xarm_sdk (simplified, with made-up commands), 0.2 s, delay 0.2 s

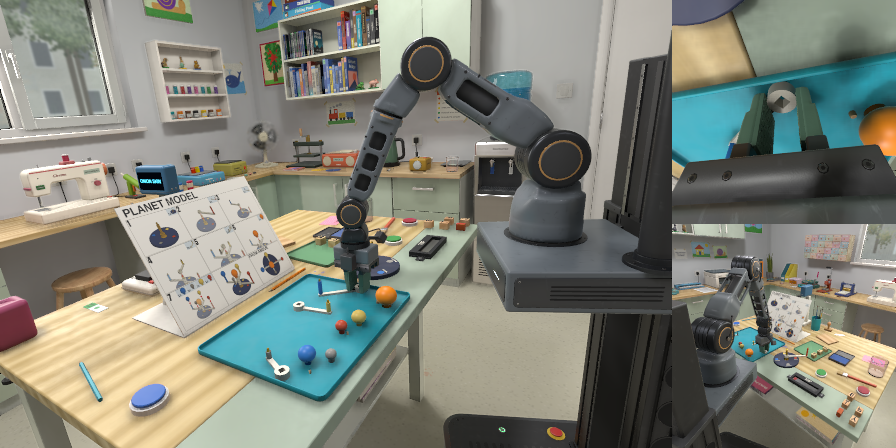R 471 -2 24, 0 0 -100, -92 38 0, 25. Base. Camera 349 844 437, 18 -94 -28, -98 -17 -8
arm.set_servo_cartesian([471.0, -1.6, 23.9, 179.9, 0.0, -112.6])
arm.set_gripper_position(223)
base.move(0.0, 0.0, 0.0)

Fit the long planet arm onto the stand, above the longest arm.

arm.set_servo_cartesian([465.3, -31.3, 63.4, 180.0, 0.0, -92.7])
arm.set_gripper_position(4)
